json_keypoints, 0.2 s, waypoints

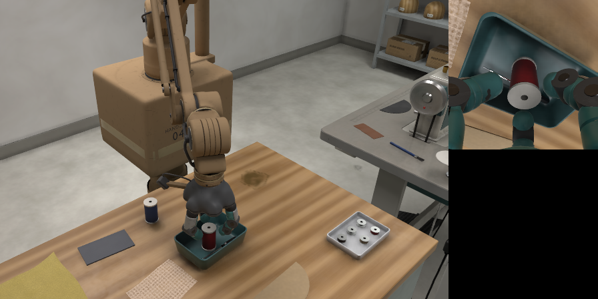R 631 -331 69, 0 0 -100, -7 100 0, 42, tips 0 -32 119, 27 16 120, -27 16 119. Camera 1176 -795 706, -62 58 -53, 67 74 2
{"arm": {"points": [630.8, -330.8, 189.3, 632.9, -362.1, 69.4, 628.4, -299.9, 69.3], "thumb": [0.0, -31.9, 119.4], "index": [27.2, 15.7, 119.6], "middle": [-27.3, 15.7, 119.4]}}

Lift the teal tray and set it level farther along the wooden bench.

{"arm": {"points": [630.9, -331.9, 198.8, 633.4, -368.4, 78.9, 628.1, -295.7, 78.8], "thumb": [0.0, -38.3, 119.4], "index": [33.2, 19.2, 119.6], "middle": [-33.2, 19.2, 119.4]}}
